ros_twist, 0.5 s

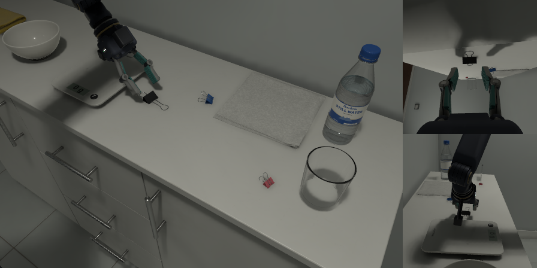R 426 262 842, 44 -55 -71, 78 62 0, 50. Camera 435 -396 1329, 13 68 -72, 98 -20 -1

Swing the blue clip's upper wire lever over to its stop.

twist: {linear: {x: 0.007, y: -0.011, z: -0.039}, angular: {x: -0.01, y: -0.01, z: -0.01}}
gripper: {position: 0.026}
